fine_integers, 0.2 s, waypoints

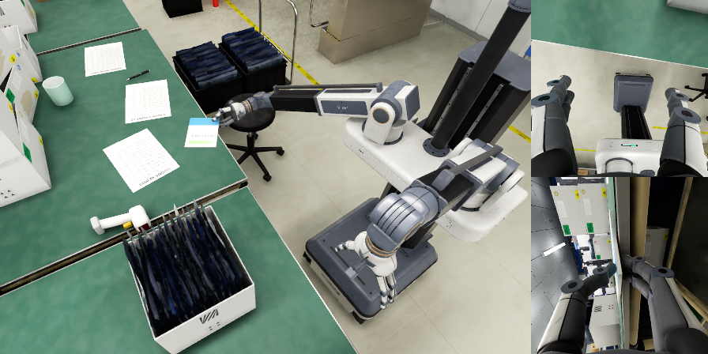R 440 -772 1, 99 -10 -12, -12 1 -99, 3, tips 0 -13 146, 12 8 147, -12 8 147. L 571 194 328, 0 0 -100, 0 -100 0, 126, tips 0 75 145, 12 -74 147, -12 -74 147. Camera 914 295 1046, -36 -50 -79, -82 58 0
44007,-77197,133,-12422,13713,-12222,340,0,-1258,14610,1152,776,14715,-1152,807,14712,57067,19369,32835,-31378,-4,10,12610,0,7515,14544,1152,-7410,14652,-1151,-7410,14652

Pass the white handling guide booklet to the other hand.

44022,-77201,125,-12422,13713,-12221,0,0,42,14110,1152,276,14415,-1151,307,14412,57066,19372,32836,-31385,-4,1,12610,0,7516,14544,1152,-7410,14652,-1151,-7410,14652
